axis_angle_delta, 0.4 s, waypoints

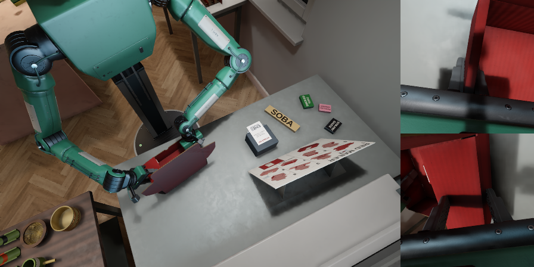R 439 -186 92, 0 53 -85, 1 -85 -53, 58. L 451 67 21, 40 2 -92, 0 -100 -2, 10. Base. Camera 839 -72 1049, -41 18 -89, 58 81 -10

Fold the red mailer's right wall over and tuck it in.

right position: 0.0 2.1 -0.7; rotation: -0.96 -0.26 -0.10 17.1; gripper: 5.8
left position: 0.3 0.1 -0.9; rotation: 0.64 -0.76 0.10 2.0; gripper: 0.8
base: 0.0 0.0 0.0
